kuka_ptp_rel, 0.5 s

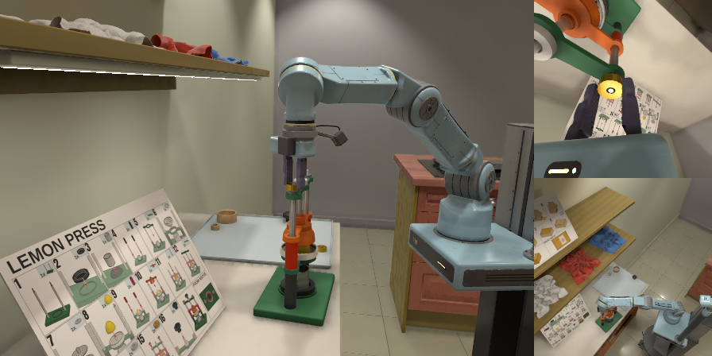R joints -38 51 -18 40 -21 110 -40, 616 355 302, -1 1 -100, -52 86 1, 29. Torso joints 597. Base. Camera 734 1178 495, -6 -97 -22, -100 6 1

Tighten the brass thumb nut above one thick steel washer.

PTP_REL {A1 -0.48, A2 4.98, A3 -10.87, A4 -8.71, A5 5.74, A6 8.20, A7 52.70}
GRIP(23.6)
